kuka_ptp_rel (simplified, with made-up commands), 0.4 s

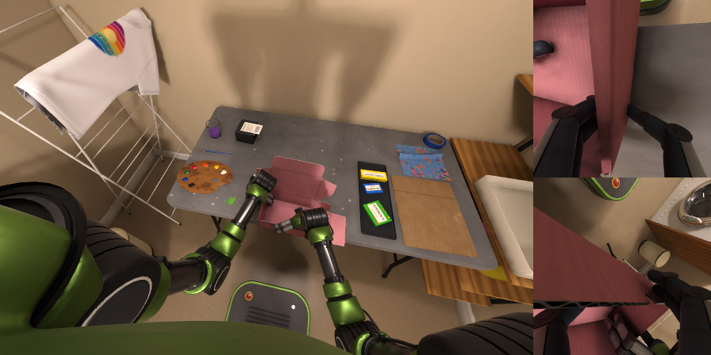R joints -23 -7 100 -2 -68 -103, 427 11 795, -5 63 -78, -69 54 48, 65, tips 0 -37 143, 12 42 146, -12 49 147. L joints -15 7 87 -25 -92 -77, 526 111 786, 12 -28 -95, 9 96 -27, 11, tips 0 12 142, 12 -16 144, -12 -15 146. Torso joints 656. Base. Camera 100 15 1650, 54 12 -83, 21 -98 0

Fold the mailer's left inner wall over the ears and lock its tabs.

R: PTP_REL {A1 -0.55, A2 0.31, A3 1.29, A4 -0.18, A5 -1.59, A6 0.41}
R: GRIP(71.8)
L: PTP_REL {A1 0.14, A2 -0.09, A3 0.07, A4 0.14, A5 0.29, A6 -0.18}
L: GRIP(0.6)
L: SET_thumb({thumb_x 0.0, thumb_y 1.9, thumb_z 1.7})
L: SET_index({index_x 0.0, index_y 1.5, index_z -0.5})
L: SET_middle({middle_x 0.0, middle_y 1.1, middle_z -1.0})
